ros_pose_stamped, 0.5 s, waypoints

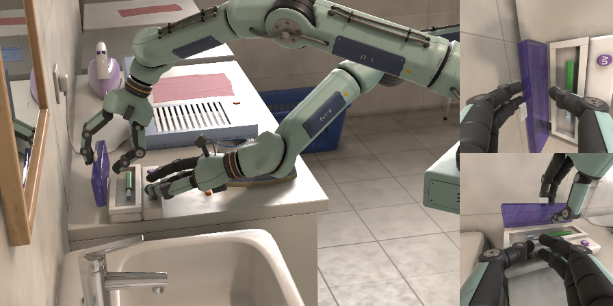R 714 465 55, 88 36 -31, 38 -92 1, 6, tips 0 -15 176, 15 13 178, -15 14 178. L 854 477 94, 36 33 -88, -65 -59 -48, 45, tips 0 35 177, 15 -33 178, -15 -33 178. Camera -337 1605 759, 55 -74 -38, -81 -58 -5
right_pose: {position: {x: 0.7144, y: 0.4649, z: 0.0552}, orientation: {x: -0.793, y: -0.161, z: -0.576, w: 0.113}}
right_gripper: {position: 0.0057}
right_thumb: {thumb_x: 0.0000, thumb_y: -0.0147, thumb_z: 0.1762}
right_index: {index_x: 0.0152, index_y: 0.0133, index_z: 0.1778}
right_middle: {middle_x: -0.0152, middle_y: 0.0136, middle_z: 0.1783}
left_pose: {position: {x: 0.8539, y: 0.4770, z: 0.0939}, orientation: {x: -0.885, y: 0.393, z: -0.101, w: 0.228}}
left_gripper: {position: 0.0449}
left_thumb: {thumb_x: 0.0000, thumb_y: 0.0345, thumb_z: 0.1767}
left_index: {index_x: 0.0152, index_y: -0.0329, index_z: 0.1779}
left_middle: {middle_x: -0.0152, middle_y: -0.0329, middle_z: 0.1780}

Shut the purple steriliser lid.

right_pose: {position: {x: 0.7147, y: 0.4647, z: 0.0549}, orientation: {x: -0.793, y: -0.160, z: -0.576, w: 0.113}}
right_gripper: {position: 0.0064}
right_thumb: {thumb_x: 0.0000, thumb_y: -0.0149, thumb_z: 0.1762}
right_index: {index_x: 0.0152, index_y: 0.0137, index_z: 0.1779}
right_middle: {middle_x: -0.0152, middle_y: 0.0136, middle_z: 0.1782}
left_pose: {position: {x: 0.8073, y: 0.4340, z: 0.1043}, orientation: {x: -0.904, y: 0.401, z: -0.060, w: 0.137}}
left_gripper: {position: 0.0448}
left_thumb: {thumb_x: 0.0000, thumb_y: 0.0346, thumb_z: 0.1766}
left_index: {index_x: 0.0152, index_y: -0.0332, index_z: 0.1778}
left_middle: {middle_x: -0.0152, middle_y: -0.0329, middle_z: 0.1779}
